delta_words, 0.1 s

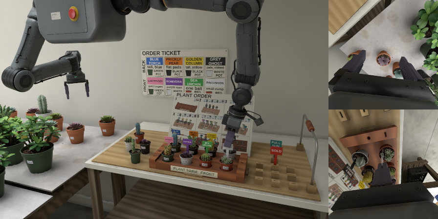R 244 422 956, -21 97 8, -36 0 -93, 1. L -488 295 1379, 0 100 0, -92 0 -40, 94. Base. Camera 567, -1 27 96, 100 3 0

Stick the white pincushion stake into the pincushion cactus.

R right 1 tipaway 0 open 15
